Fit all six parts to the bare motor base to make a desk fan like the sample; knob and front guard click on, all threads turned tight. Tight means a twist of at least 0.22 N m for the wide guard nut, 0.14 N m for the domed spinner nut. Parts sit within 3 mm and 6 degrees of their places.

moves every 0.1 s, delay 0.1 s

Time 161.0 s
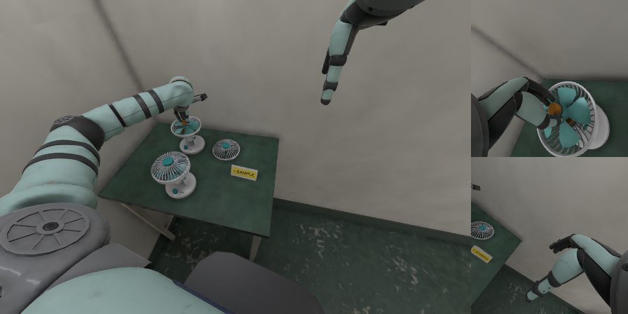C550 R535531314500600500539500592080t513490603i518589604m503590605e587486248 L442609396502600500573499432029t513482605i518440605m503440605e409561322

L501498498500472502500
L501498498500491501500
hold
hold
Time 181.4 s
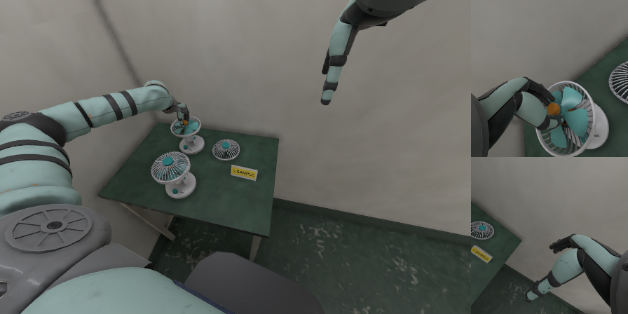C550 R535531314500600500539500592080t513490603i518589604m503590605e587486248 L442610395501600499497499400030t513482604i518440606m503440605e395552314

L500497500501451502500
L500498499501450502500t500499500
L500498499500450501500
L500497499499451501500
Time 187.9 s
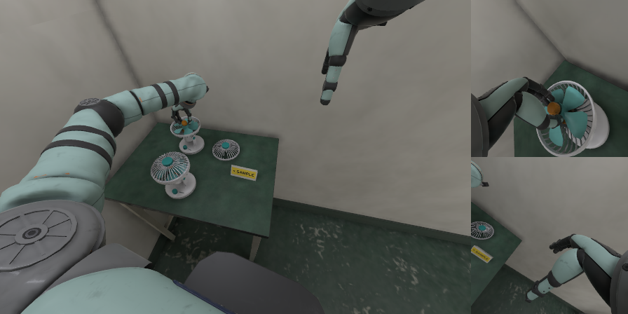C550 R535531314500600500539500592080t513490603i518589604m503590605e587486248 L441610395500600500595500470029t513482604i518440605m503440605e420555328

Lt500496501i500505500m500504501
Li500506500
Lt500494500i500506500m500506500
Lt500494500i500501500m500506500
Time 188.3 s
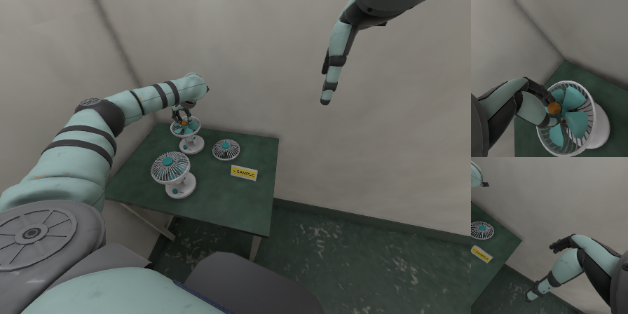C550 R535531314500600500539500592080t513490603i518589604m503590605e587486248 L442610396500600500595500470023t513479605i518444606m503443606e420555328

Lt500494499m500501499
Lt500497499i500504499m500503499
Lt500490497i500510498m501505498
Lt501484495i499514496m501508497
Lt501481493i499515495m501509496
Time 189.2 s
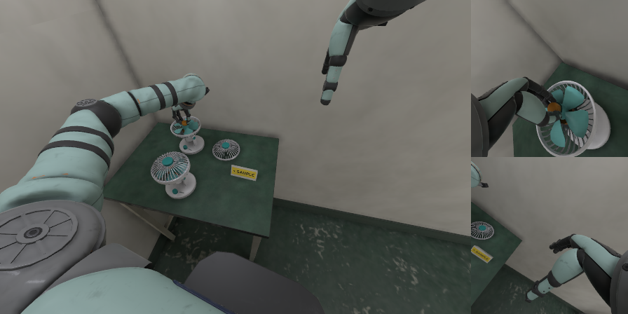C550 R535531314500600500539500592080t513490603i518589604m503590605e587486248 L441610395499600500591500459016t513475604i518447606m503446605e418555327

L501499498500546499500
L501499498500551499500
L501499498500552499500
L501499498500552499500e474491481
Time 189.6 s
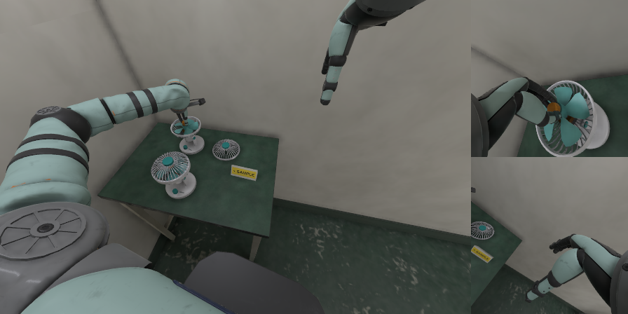C550 R535531314500600500539500592080t513490603i518589604m503590605e587486248 L442610396500600499543499410016t513475604i518447605m503446605e404554320

L501499497500552500500
L500500497500551499500
L500499498500550499500
L499499499500550499500
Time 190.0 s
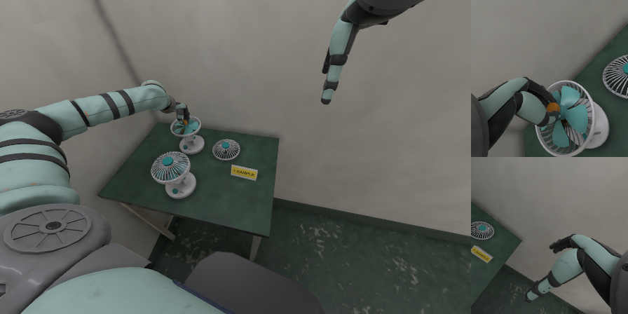C550 R535531314500600500539500592080t513490603i518589604m503590605e587486248 L442610395499600499466499406016t512475604i518447605m503446605e395551313

L499499499500550499500
L500499499500551499500
L500499500500551499500
L500499500500544499500
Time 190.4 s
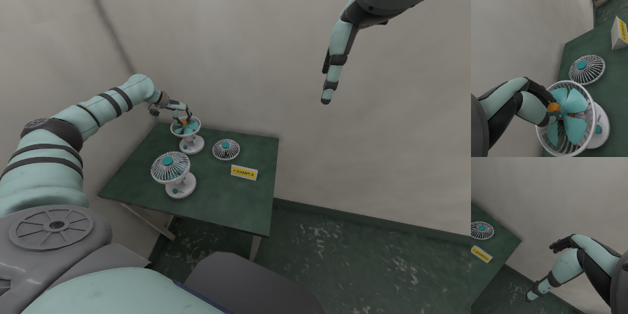C550 R535531314500600500539500592080t513490603i518589604m503590605e587486248 L441610395499600500410499457016t514475604i518447605m503447605e399558316

L501499499499533500500
L501499498499519500500
L501499498500507500500
hold
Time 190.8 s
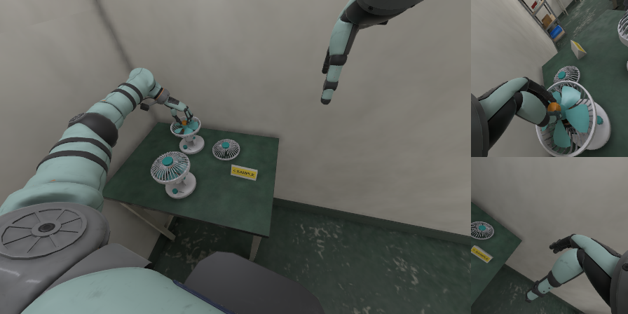C550 R535531314500600500539500592080t513490603i518589604m503590605e587486248 L441610395501600500400501497016t514475604i518447605m503447605e414561325

Lm501505498
Lt500484495i499511496
L502499499499498501500t500493498i500505498m500502499
L502498499499496500500t500501500i500499500m499500500
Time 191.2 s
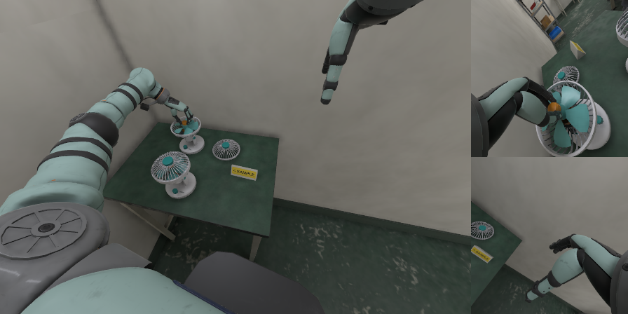C550 R535531314500600500539500592080t513490603i518589604m503590605e587486248 L441610395500600500400500497016t514476604i518447605m504447605e414561325

L502498499500492500500m499499500
L502497499500486500500t500501500i500498500m500498500
L501497499500473500500t500501500i500497500m500497500
L501497498500459500500t500503500i500495500m500494500
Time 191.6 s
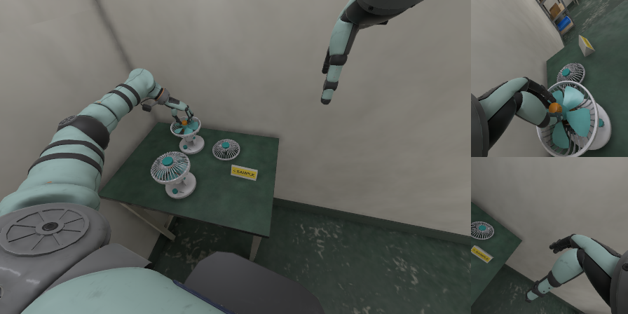C550 R535531314500600500539500592080t513490603i518589604m503590605e587486248 L442610395499600500402499479021t514479605i518445605m503446605e410561322

L501497497500452500500t499503499i500495500e467481477
L501497498501451499500t499503499m501496500
L501498499501451499500t499501500
L502499499500451499500t499500500
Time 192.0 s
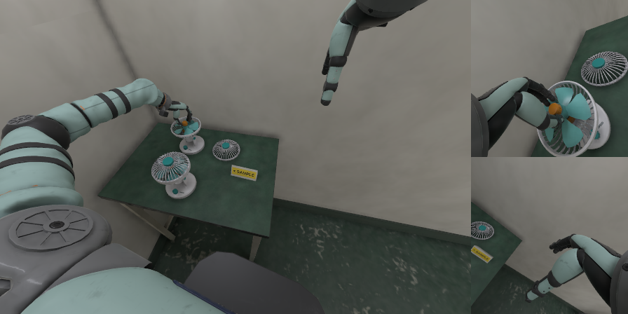C550 R535531314500600500539500592080t513490603i518589604m503590605e588486248 L442610395499600499441499419029t513482604i518440605m503440605e396554314

L501499500500451500500
L500498500501451501500i499500500
L500497500501450501500
L500497500501450501500
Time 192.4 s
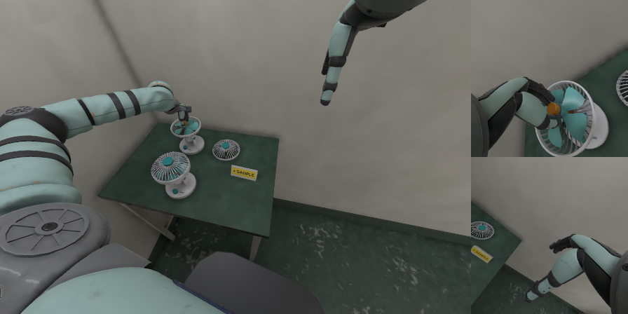C550 R535531314500600499539500592080t513490603i518589604m503590605e587486248 L442611395501600499511499401029t513482604i518440605m504440605e397550315

L499497500501450501500
L500497500500450501500
L500498499500450502500e541504523
L500497499500452502500
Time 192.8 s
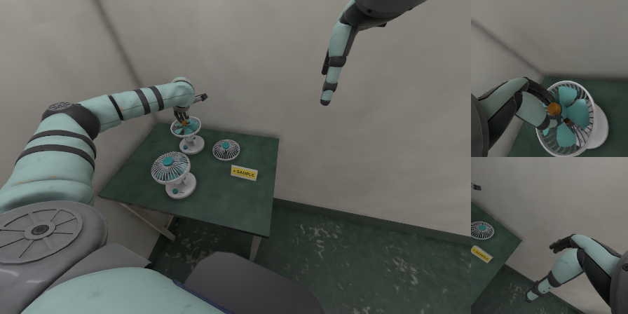C550 R535531314500600500539500592080t513490603i518589604m503590605e587486248 L442611396502600500577498436029t513482604i517440605m504440605e408554323

L500496499500468502500
L501497498500487502500
hold
L500497498
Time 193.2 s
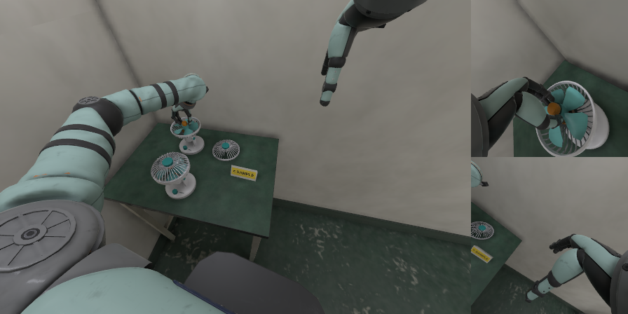C550 R535531314500600500539500592080t513490603i518589604m503590605e587486248 L441611396500600500595500470029t513482604i517440605m504440605e420554328

Lt500499500i500501500m500502500
Lt500496500i500505500m500505500
hold
Lt500496500i500505500m500505500
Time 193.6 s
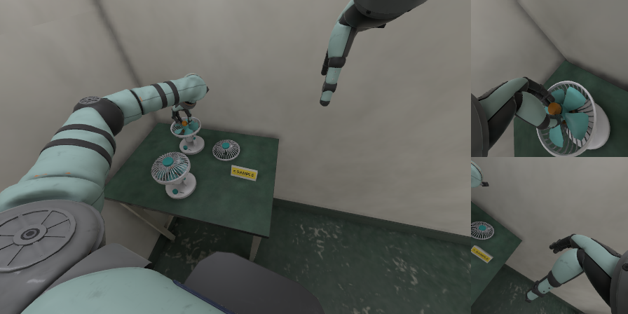C550 R535531314500600500539500592080t513490603i518589604m503590605e587486248 L441610396500600500595500470025t513480604i517442605m504443605e420554328

Lt500496500i500505500m500505500
Li500501500m499500500
Lt500499501m500499500
Lt500495499i500504499m500503499
Lt501488496i500510497m500506498
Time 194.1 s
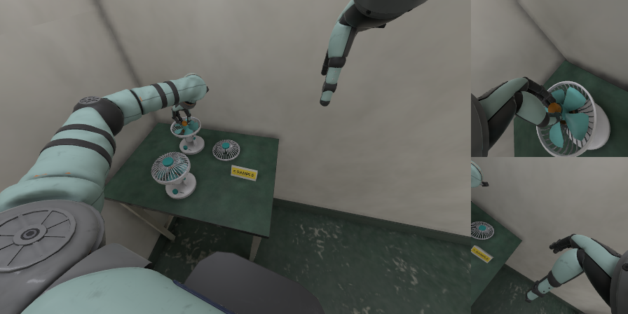C550 R535531314500600500539500592080t513490603i518589604m503590605e587486248 L441610396500600500595500470020t513477605i517445606m503444606e420554328

Lt501487496i500511497
L501498498500501500500t501489497i500509497
L501498498500510500500t501488497i499510497m501506498
L501499498500521500500
L500500498500534500500
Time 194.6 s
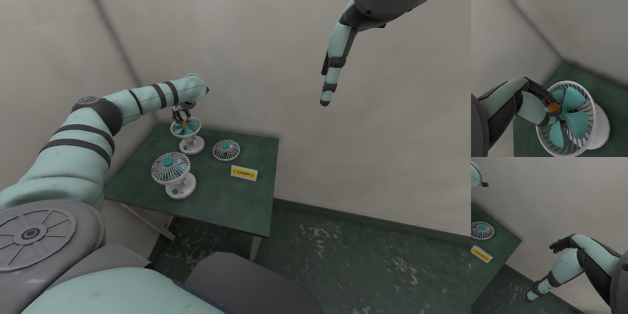C550 R535531314500600500539500592080t513490603i518589604m503590605e587486248 L441610396500600500593500464016t513476604i518447605m503446605e419554328

L501500498499545499500t501487496
L501500498499550499500t501485495i500511497m500506498
L501500498500552499500t501483494i500512496m500507498
L501500498500552499500t501482494i499513496
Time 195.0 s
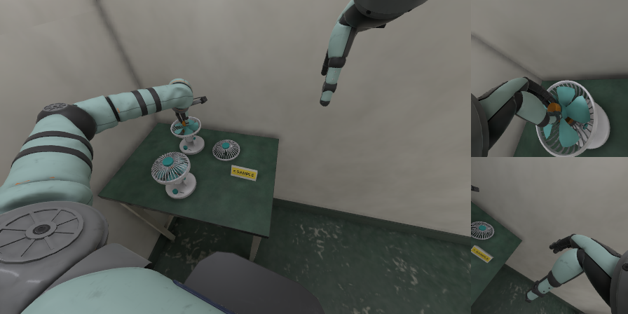C550 R535531314500600500539500592080t513490603i518589604m503590605e587486248 L442611396500600499554499416016t514476604i518447605m504446605e405553321

L501500498500552499500e480492484
L501500498500552499500
L500500498500550499500
L499499499500549499500
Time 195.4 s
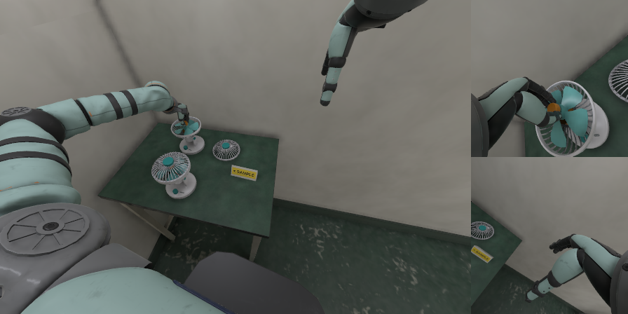C550 R535531314500600500539500592080t513490603i518589604m503590605e588486249 L442611395499600499477499403016t513475604i517447605m503447605e396550314

L499499499500550499500
L500500499500552499500
L500500499500552499500
L500499499499545499500t498482494
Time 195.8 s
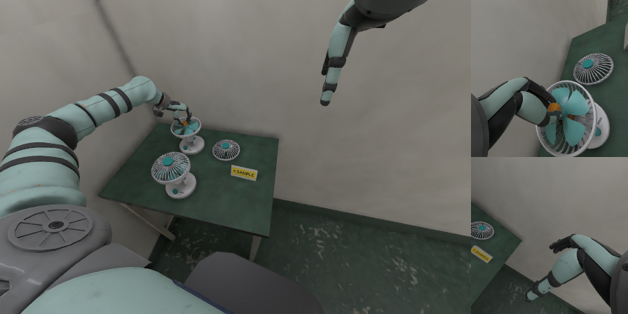C550 R535531314500600500539500592080t513490603i518589604m503590605e587486249 L442611395499600500415499447016t515476604i517447605m503448605e399558317

L501500499499534499500
L501500499500520500500
L501499498500508501500
hold
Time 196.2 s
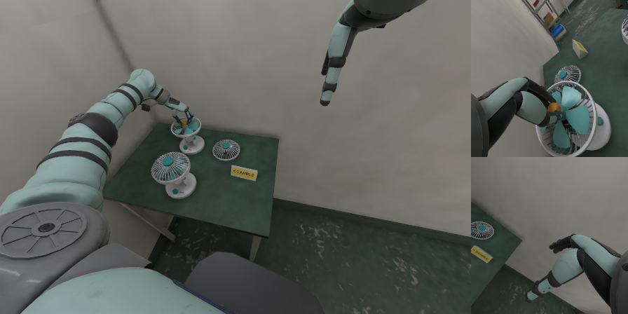C550 R535531314500600500539500592080t513490603i518589604m503590605e587486248 L441611395500600500400500496015t515476604i517447606m503448605e414561325

Lt496482494m501505498
Lt497484495i500511496m501504498
L501499499499498500500t498493498i500505498m500502499
L501499499499496500500t501500500i500499500m499500500
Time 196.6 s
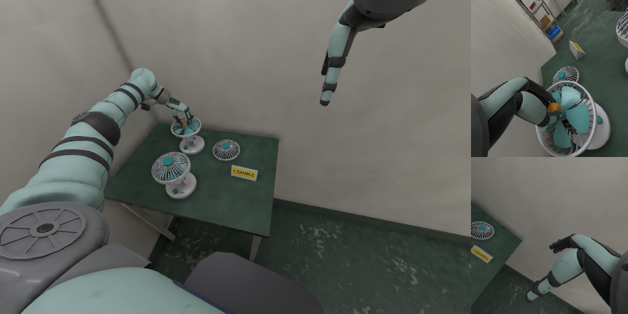C550 R535531314500600500539500592080t513490603i518589604m503590605e587486249 L442611395500600500400500498016t514476604i517447605m503447605e415561326

L501498499500492500500t501501500m500499500
L501498499500487500500t501501500i499498500m500498500
L501497499500475500500t500501500i499498500m500497500
L500497499500462500500t500503500i500496500m500496500
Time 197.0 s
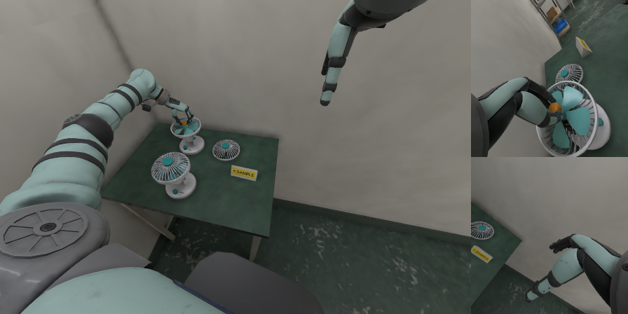C550 R535531314500600500539500592080t513490603i518589604m503590605e587486248 L442611395499600499401499485020t515479605i517445606m503447605e411561323

L500497498501455500500t499504500i500494500m500494500e466482478
L501497498501453500500t498504500i501496500
L501497498501453499500t498501500
L501497499501453499500
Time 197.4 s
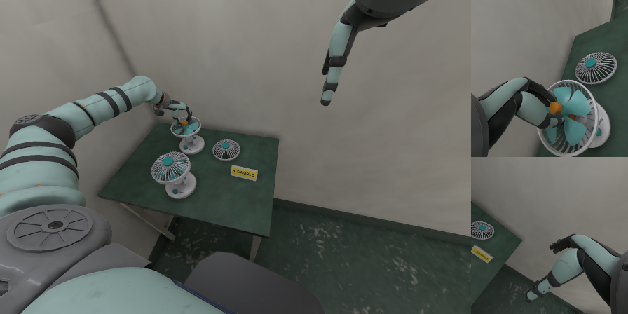C550 R535531314500600500539500592080t513490603i518589604m503590605e588486248 L442610396498600499430498429029t514482605i517440605m503441605e397554314

L501498499500453500500
L501498499500453500500
L500498499501452500500t500499500
L499498499501452501500
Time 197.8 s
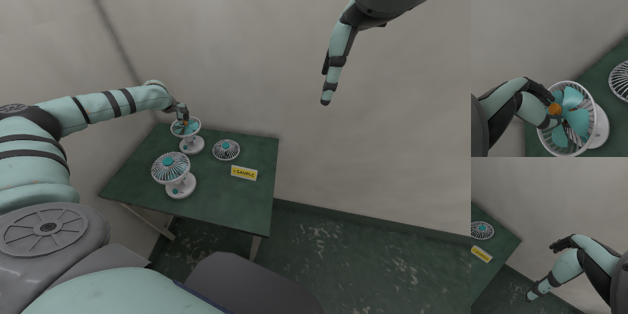C550 R535531314500600500539500592080t513490603i518589604m503590605e587486248 L442610395500600499495499400030t513482605i518440606m503440605e396548315

L500498499500452502500
L500498499500453502500
L501497499500467502500
L501498499500486502500
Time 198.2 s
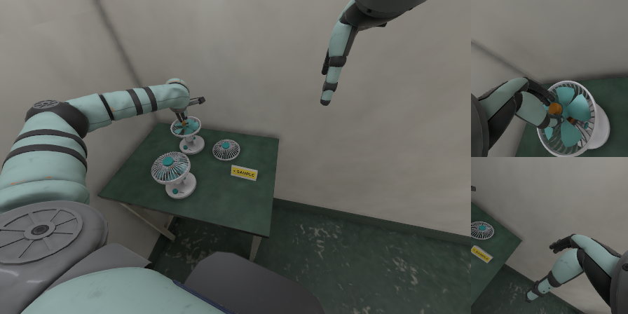C550 R535531314500600500539500592080t513490603i518589604m503590605e587486248 L441610396501600500563499422029t513482605i518440606m503440605e406551322

L500498498500497501500
hold
Lt500498500i500502500m500501500
Lt500494500i500506500m500505500
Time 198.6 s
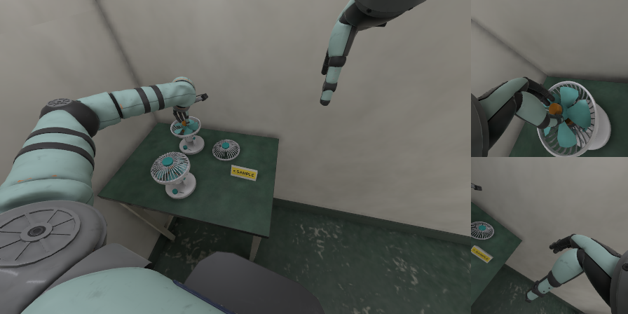C550 R535531314500600500539500592080t513490603i518589604m503590605e587486248 L441610396500600500572500430029t513481605i518440606m503440605e409552323

hold
Lt499495500i500506500m500505500
Lt499500500i500506500m500505500
Li500501500m500505500
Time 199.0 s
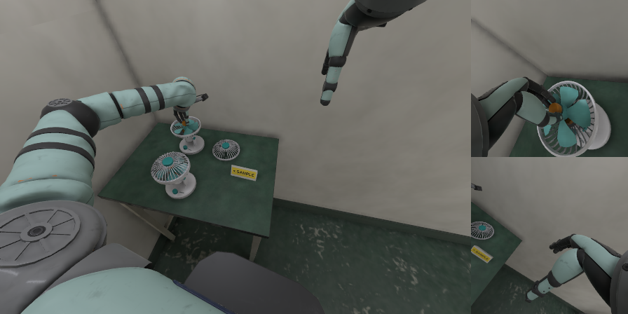C550 R535531314500600500539500592080t513490603i518589604m503590605e587486248 L441610396500600500572500430020t513478605i518445606m503444605e409552323

Lm500503500
Lt501490498i499506498m500501499
Lt502483495i499511496m501502498
Lt502482495i499512496m501503498
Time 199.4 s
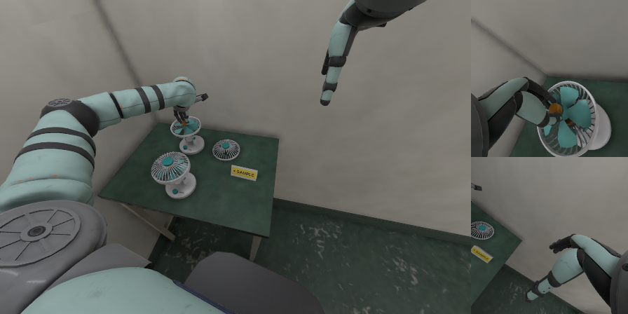C550 R535531314500600500539500592080t513490603i518589604m503590605e587486248 L441610396500600500572500430018t512477605i518446606m503447605e409552323

Lm500504498
L500498498500508500500
L500499498500520500500
L500500499500532500500t501483495i500512496m501504499
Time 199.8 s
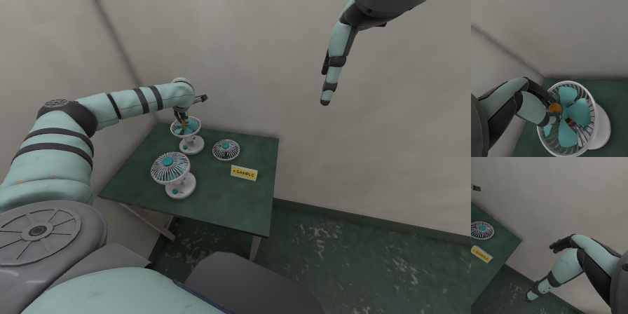C550 R535531314500600500539500592080t513490603i518589604m503590605e587486248 L441610395500600500565500424016t513476605i518447605m503447605e408552323

L500500498500542500500t501481494i500514496m501505499
L501501498500546499500t501479493i499515495m501505498e478493483
L501501499499548499500m500506498
L500502499500548499500
